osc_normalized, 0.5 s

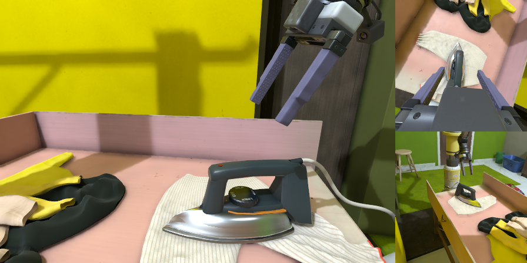R 316 -10 636, 46 1 -89, 33 -93 16, 80. Camera 365 321 690, 18 -94 -29, -98 -18 -1

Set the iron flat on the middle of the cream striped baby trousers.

done
